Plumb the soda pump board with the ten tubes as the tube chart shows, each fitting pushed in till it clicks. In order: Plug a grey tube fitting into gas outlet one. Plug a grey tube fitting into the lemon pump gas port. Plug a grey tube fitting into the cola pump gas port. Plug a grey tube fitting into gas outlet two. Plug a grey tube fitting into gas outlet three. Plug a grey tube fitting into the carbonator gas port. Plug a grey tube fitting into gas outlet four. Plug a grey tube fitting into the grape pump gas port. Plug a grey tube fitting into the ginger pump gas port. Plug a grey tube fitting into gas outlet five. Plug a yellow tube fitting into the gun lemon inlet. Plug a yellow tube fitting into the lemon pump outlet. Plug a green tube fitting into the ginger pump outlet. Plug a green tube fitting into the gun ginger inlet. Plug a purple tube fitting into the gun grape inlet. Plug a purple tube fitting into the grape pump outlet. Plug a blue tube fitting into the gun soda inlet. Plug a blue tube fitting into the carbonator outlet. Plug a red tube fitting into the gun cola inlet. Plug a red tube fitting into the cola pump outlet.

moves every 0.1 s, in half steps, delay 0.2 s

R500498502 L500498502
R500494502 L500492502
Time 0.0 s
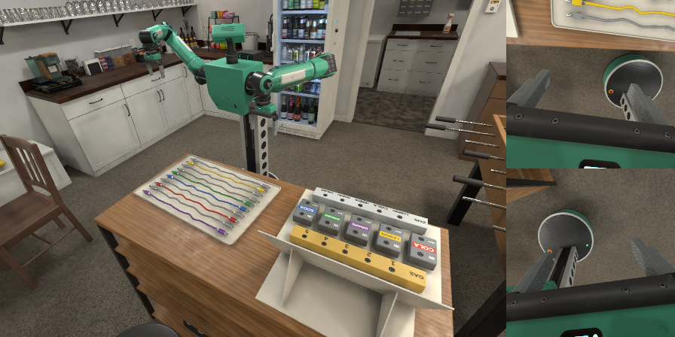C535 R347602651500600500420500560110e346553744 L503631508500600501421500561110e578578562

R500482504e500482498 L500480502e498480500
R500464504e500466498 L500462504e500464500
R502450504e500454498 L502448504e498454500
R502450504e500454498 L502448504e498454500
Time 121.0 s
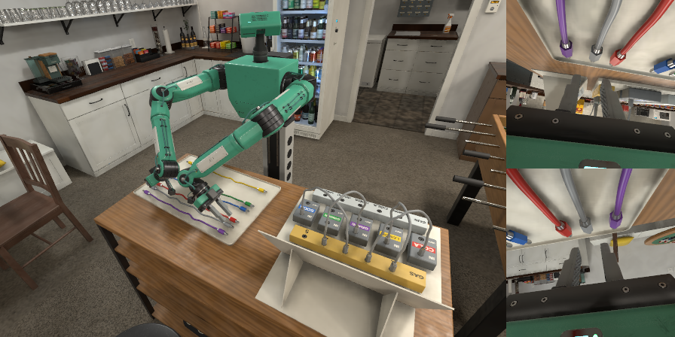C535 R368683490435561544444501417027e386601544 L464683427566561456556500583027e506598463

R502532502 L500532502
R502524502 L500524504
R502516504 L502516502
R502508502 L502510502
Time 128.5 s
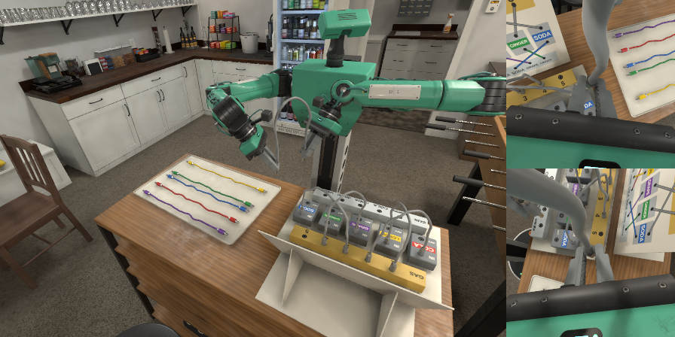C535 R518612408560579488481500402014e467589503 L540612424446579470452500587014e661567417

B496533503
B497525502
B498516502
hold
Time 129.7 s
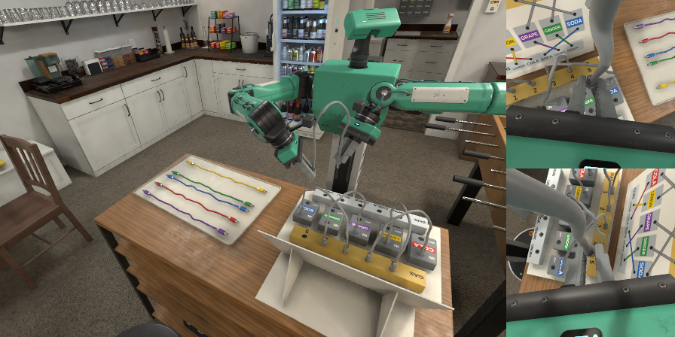C535 R537612399560579489482500402014e483589494 L559612416447579469450500587014e678567411

hold
R500522504 L500522504
R498548506 L498548504
R496572506 L496572504
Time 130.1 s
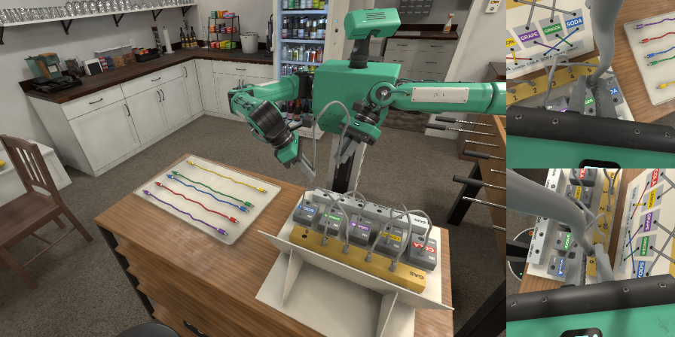C535 R537613399561579489482500402014e483590495 L558613416447579469450500587014e678568411

R494584504e494544502 L496586504e486540486
R496592504e496546502 L498594506e486544486
R498592506e498548502 L498594506500498500500e482546486
R500594506500498500500e502550500 L500594506e482552486
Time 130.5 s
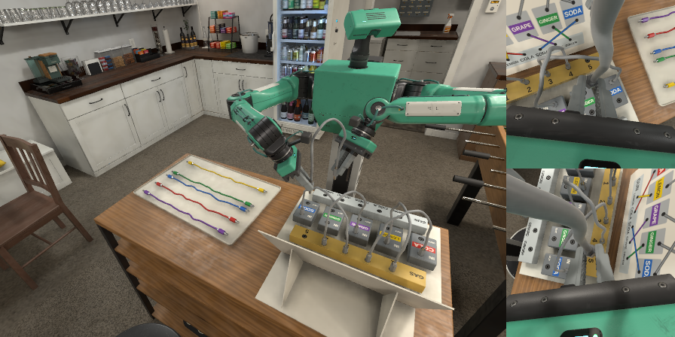C535 R536629399561579489482500402014e481599496 L558629416447579469450500587014e676576408

R498594506e506550498 L500594504e486554488
R498592504e506550498 L500594504e486556488
R500590504e508548498 L500592504e484556490
R500582504e512544496 L500584504e486554496
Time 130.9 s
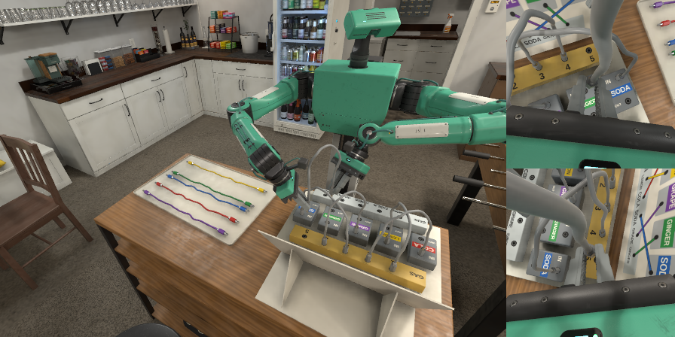C535 R536649400561579490484500401014e480609497 L557649417447579469449500586014e673587406

R500572504e512538496 L500572502e488548496
R500554504 L500554502e488538498
R500536502 L502536502e496524498
R500516502 L502518502
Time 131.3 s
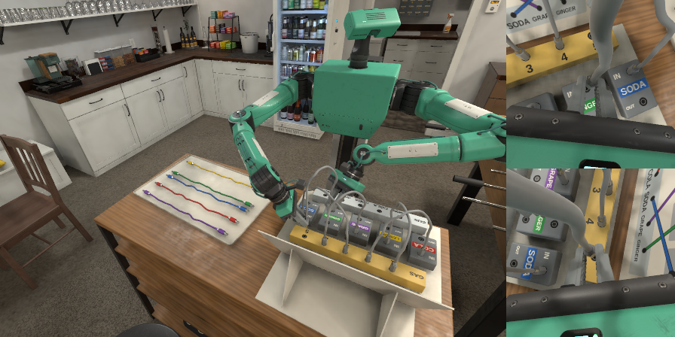C535 R536666400561579490483500401014e482617497 L557666417447579469449500586014e670597405

R502502502
hold
hold
hold
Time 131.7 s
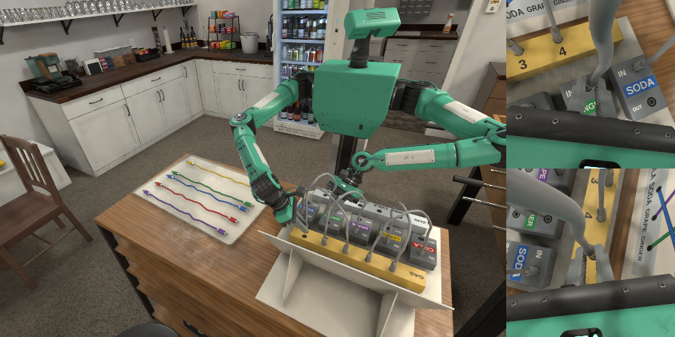C535 R536670400561579490483500401014e482618497 L557670417447579469449500586014e670599405

hold
R500496502
L502496502
R500496502
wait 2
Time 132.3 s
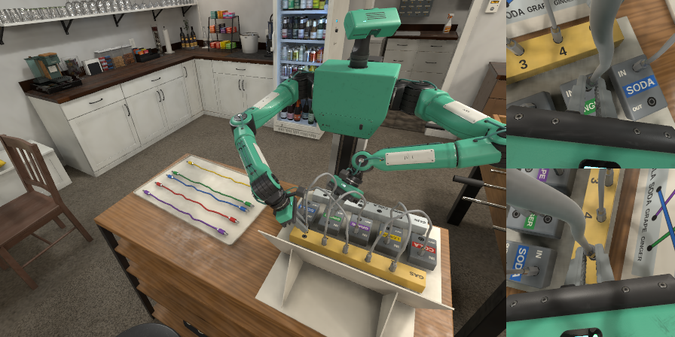C535 R536670400561579490483500401014e482618497 L557670417447579469449500586014e671598405

hold
R500504502 L500508502
R500512502 L500516502
R502516502 L502518502
R502516504 L502516502
R500518504 L500518502
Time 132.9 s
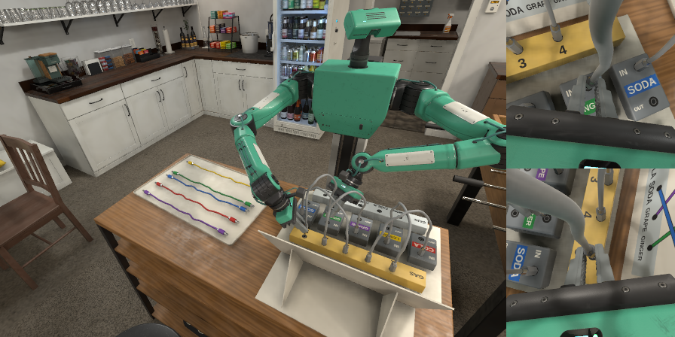C535 R536671399561579490483500401014e483619497 L557672417447579469449500586014e670600405

R500520504500500502500 L500520504500500498500
R500522502 L500522504
R502524502500500504500 L500526502500500498500
R502530502 L500530502502500496500
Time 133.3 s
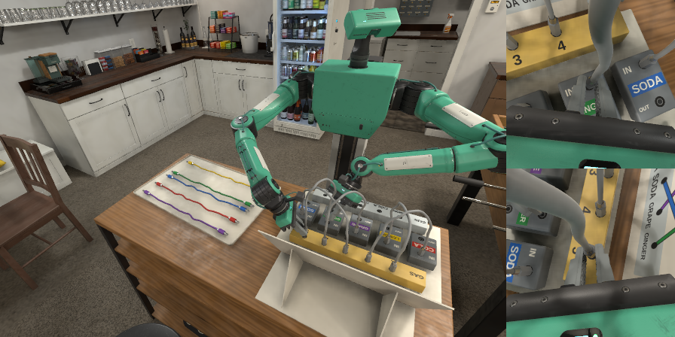C535 R536675399560579489483500401014e484621497 L557676417447579469449500586014e670603405

R502526502 L500528502e488504498
R502526502502500502500 L500528502e488502498
Le492506498
R502516502e506502494 L502518502504500494500
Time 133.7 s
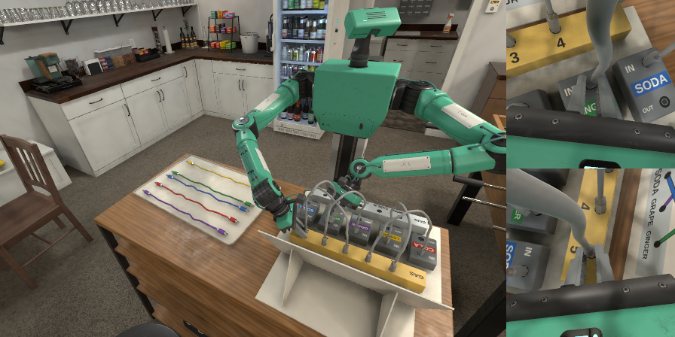C535 R536678400560579489483499401014e484623496 L558678417447578468449501586014e669604405

hold
hold
R502506502502500500500 L500508502502500498500
R502496502500500498500 L500498502500500500500
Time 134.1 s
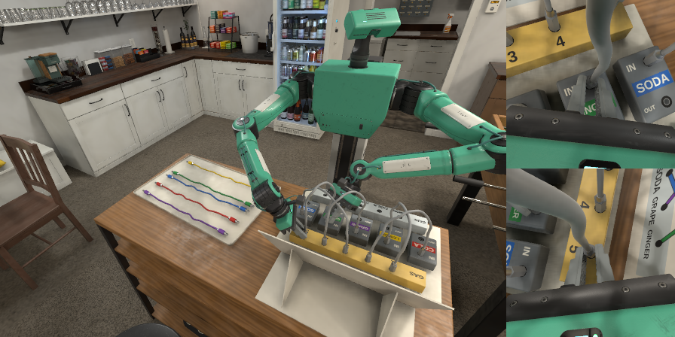C535 R536678400560579489483499401014e484623496 L557679417447579469449500586014e669604405

R502494502 L500496502
hold
hold
R502494502500500500513 L500496502498500500513
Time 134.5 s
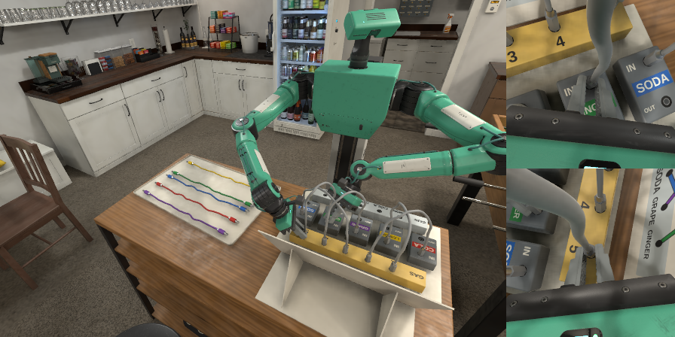C535 R536678399561579490483500401014e484623497 L557679417447579469450500586014e670604405

hold
L500498502500500500500
hold
R492494504 L506492506
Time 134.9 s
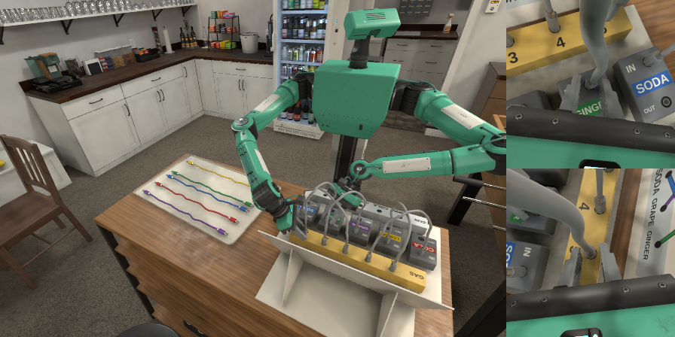C535 R536678399561579490483500401027e484622496 L557678417447579469450500586027e670604405

R480484506 L518482514
R468466508 L528466520
R462446510 L534448524
R468428508e484462508 L528430520e528456502
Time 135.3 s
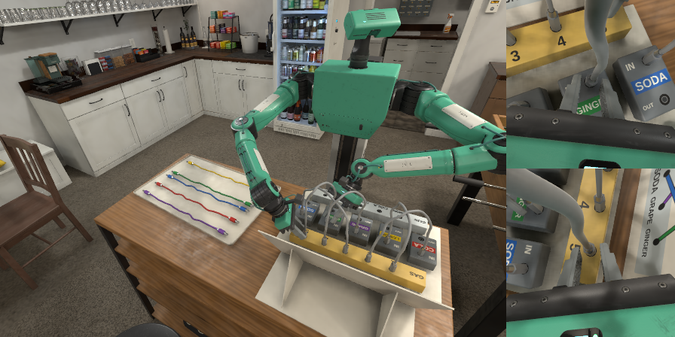C535 R533676400561579490483500401027e482621498 L560676418447579469450500586027e673602405

R480416506e488456502 L516416514e520444502
R490406504e492456498 L508406508e516442504
R494406504e496458496 L504404506e516444506
R496406502e500456494 L502404504e514446508
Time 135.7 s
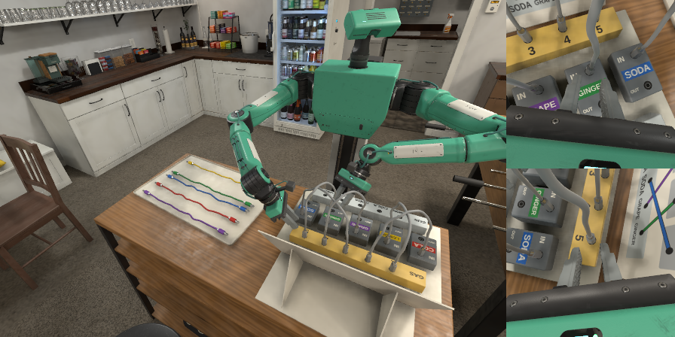C535 R527660401560579489483500401027e478612500 L565661421447579469450500586027e679592406

R498406502e502456494 L502404504e510446510
R500404504e504456492 L502404504e510446512
R498404504e506456492 L500404504e510450512
R498408502e508456492 L500406504e506452514
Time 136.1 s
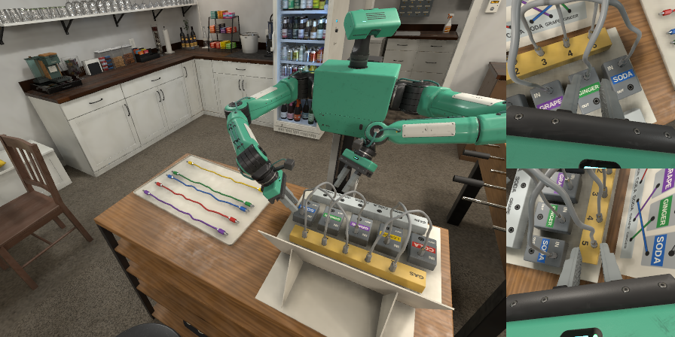C535 R526640401560579490483500401027e478602499 L566641422447579469450500586027e682580409

R500412502e512456490 L500410504
R500422502 L500422504
R500438502 L500438504
R500460504 L500458502
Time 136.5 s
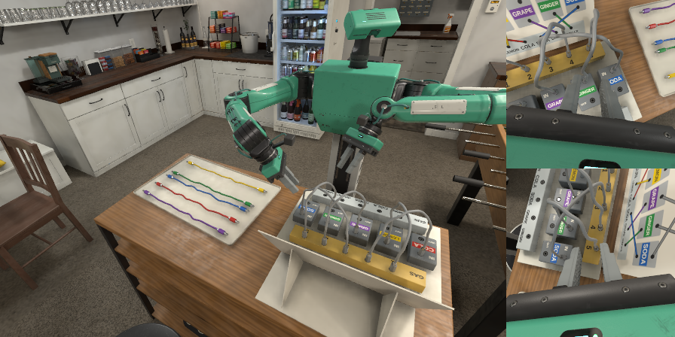C535 R526621401560579490483500401027e479593498 L566622422447579469450501586027e684570412

R500482502
hold
hold
R500498504 L500498504
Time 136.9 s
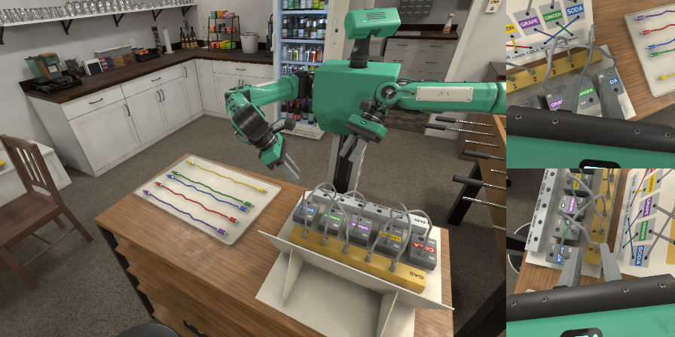C535 R526615401560579490483500401027e480591498 L566615422447579469450501586027e684568412

hold
hold
R500498506 L500498504
hold
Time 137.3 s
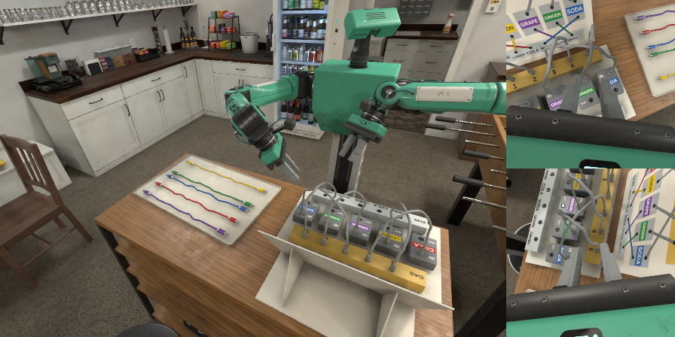C535 R526614401560579490483500401027e479591498 L566615422447579469450501586027e684568412

R500500504
hold
hold
hold
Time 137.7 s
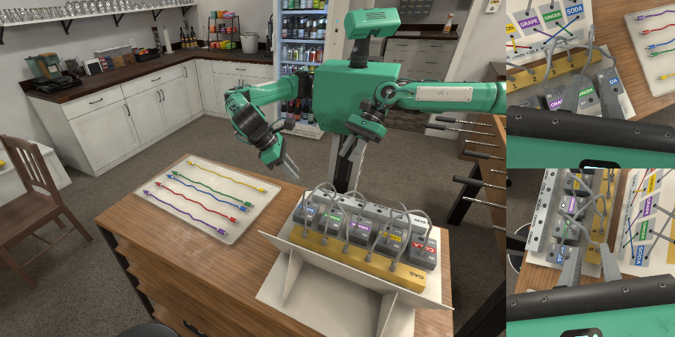C535 R526615401560579490483500401027e479591498 L566615422447579469450501586027e684568412

B500495500
B501487499
L496498506500500500500 B501478498
B502469497
B502460497
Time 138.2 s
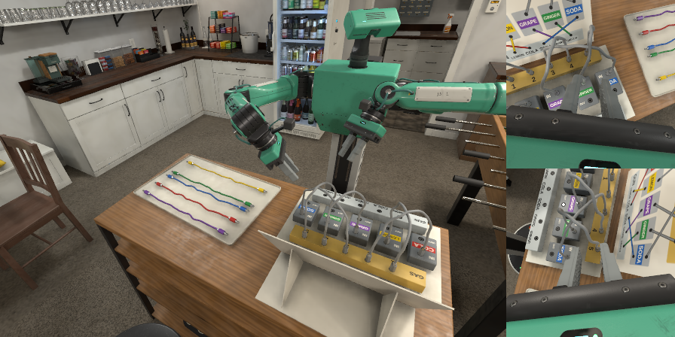C535 R524615403560579490483500401027e475591501 L564615423447579469450500586027e679568414

B502452496
B502445496
B503440495
B504435494
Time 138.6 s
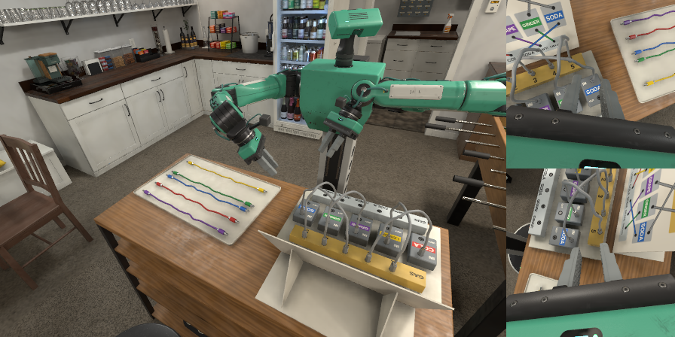C535 R505615412560579489482500402027e457591511 L545615433447579470451500587027e660568423

B504432494
B503430494
B503429494
B503429494
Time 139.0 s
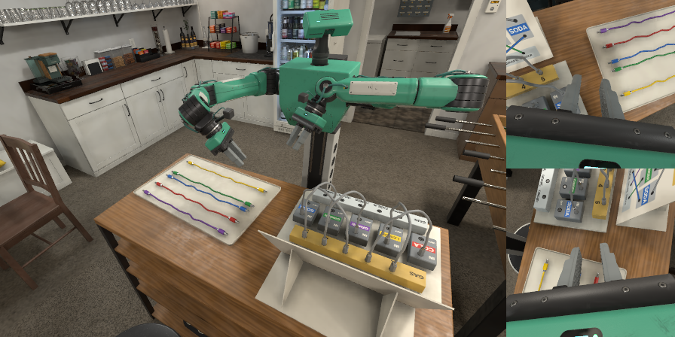C535 R478615427560579488481500402027e431591527 L518615446446579470452500588027e633568435

B503430494
B503433494
B503438495
B503443495
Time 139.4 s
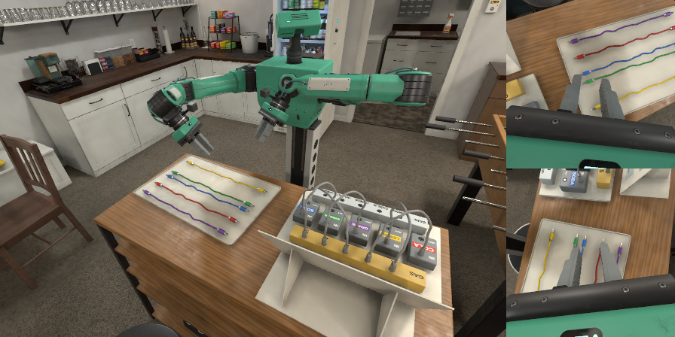C535 R449615443560579487479500402027e404591544 L490615462446579471454500589027e604568448

B503450496
B502457496
B502466497
B501474498
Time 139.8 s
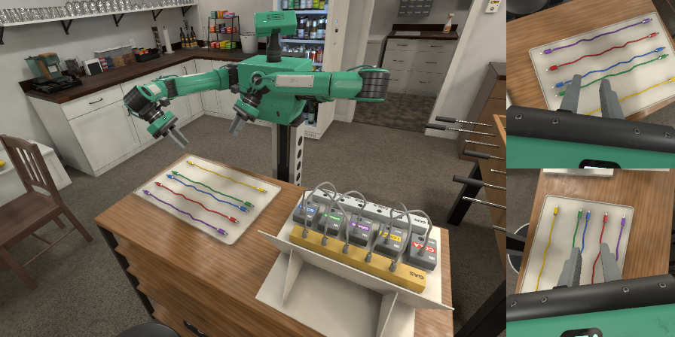C535 R426615456560579486478500403027e385591556 L468615475446579472455501589027e584568458

B501483499
R506498500500500500500
R506498500
hold
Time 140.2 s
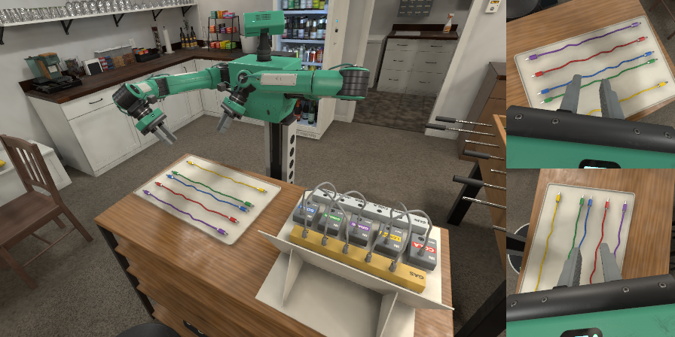C535 R417615462560579486477500403027e378591561 L458615480445579472455501589027e576568462

hold
hold
hold
R494508512502502508500 L508508510504506494500
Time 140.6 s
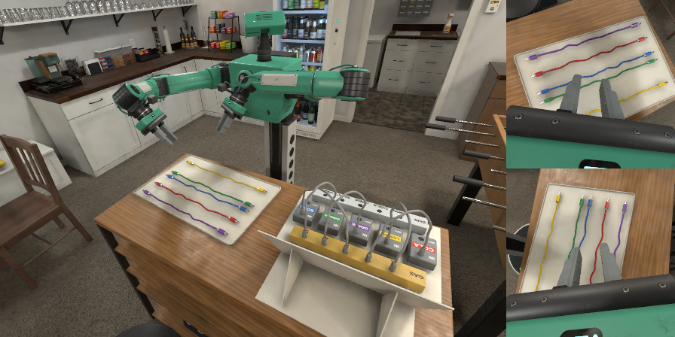C535 R418615461560579486477500403027e378591561 L460615479445579472455500589027e576568462

R490518520504504516500 L522520514506510486500
R484528528504506522500 L532528518510516478500
R480534536506506528500 L536534522512520474500
R476538540508506530500 L536538520512520472500
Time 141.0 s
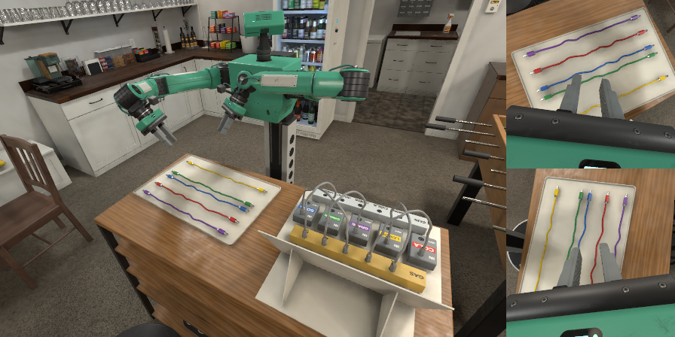C535 R416618464554583486475500403027e376590564 L462618481449583477460501592027e578569462

R478538542508506530500 L538540518510520470500
R478538544510508530500e488482522 L538540516508520468500
R478538546510508530500e490478520 L538540514508520470500
R478538546510506530500 L538540512506520470500
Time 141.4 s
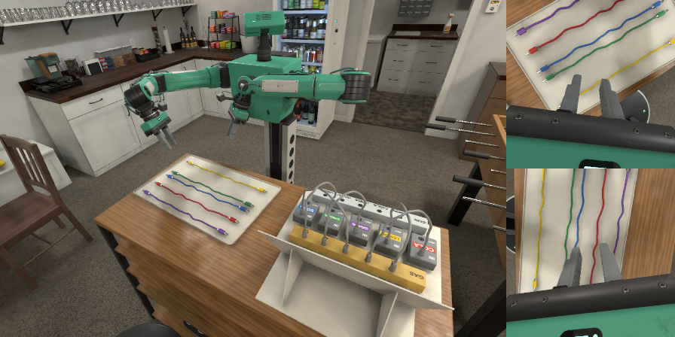C535 R412626472534593489470500404027e372587569 L470626485466594491475500597027e577571461

R480538548510506530500 L538540510504520468500e478502494
R480540552510506530500 L536540508504520468500e472502494
R480540554512506528500 L534540506504520468500e468504494
R482540554512508528500 L534542506502520468500e464504494
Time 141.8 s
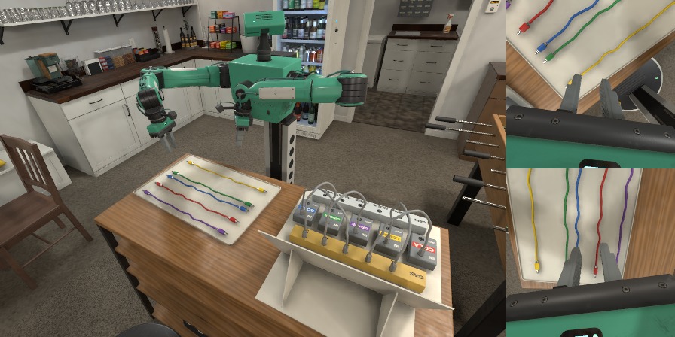C535 R407635481512599495465500406027e370583573 L478635486487599498489501599027e573572460

R484540556512508530503 L532540504500520468503
R486540558512506530500 L532540500498522468500
R486540560512506528500 L530542498498522470500
R488542562514508528500 L530544496496520470500
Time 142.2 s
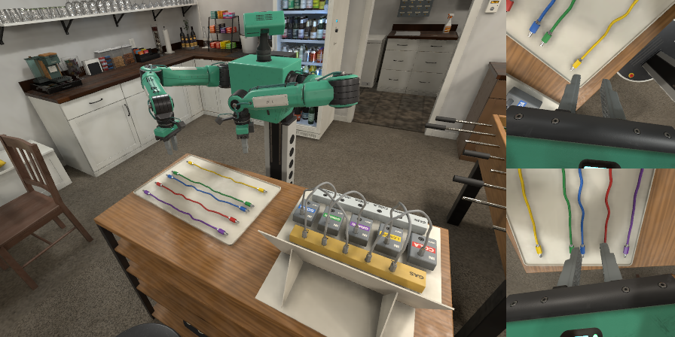C535 R404644493491600504460500408030e369582576 L485644487510599499505500600030e566573459

R490542564514508528500 L528544496496520468500
R492542564514506528500 L526542494494520468500
R494544564514506528500e506502488 L524544494492520470500
R496544566514506528500e510504482 L522544492492520470500
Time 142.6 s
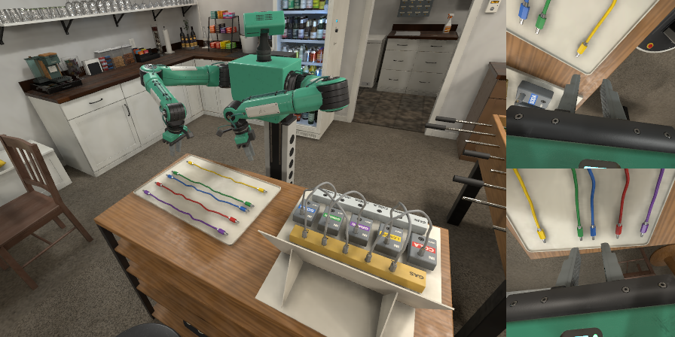C535 R401653506471595514456500410030e369582576 L491653485532595494520500598030e556576458

R498544568514508528500e510512480 L520546490490522470500
R500546568516508528500e510518478 L518546488490520472500
R502548568516508526500e512526474 L516546488488520472500
R506550570516506526500e516530470 L514550488488520472500
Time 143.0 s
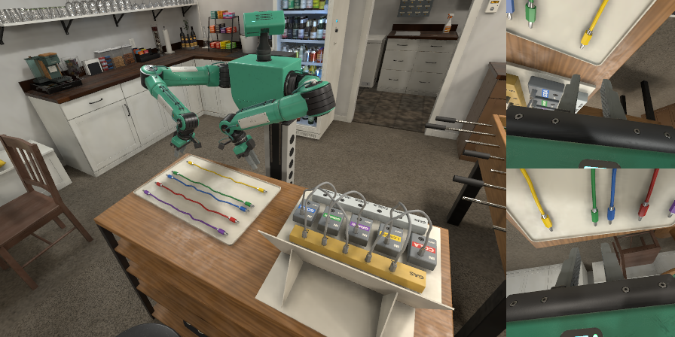C535 R400663520454585525451499413030e370584572 L495663483550585481535500594030e544579458

R506550570516506526500 L510550488486522472500
R510548562514506524500 L508548488486520476500e432528512
R510542554512506520500e524522464 L504542490488516480500
R510534542510504516500e532504460 L502534494490512484500
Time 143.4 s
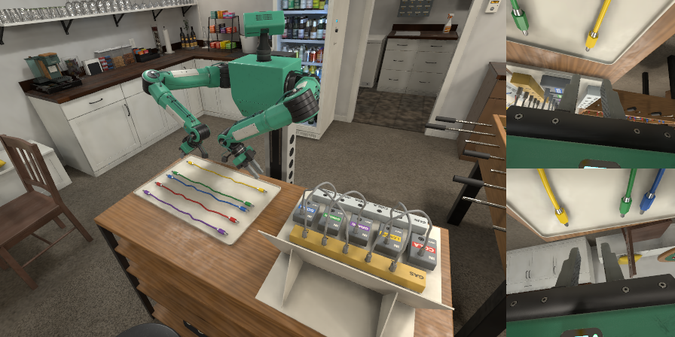C535 R401675534441571537447500415030e373591567 L498674480562571466549500587030e530585460

R508524528508504512500e524504470 L502524496492508490500
R506510514 L502512498496504496500
hold
hold
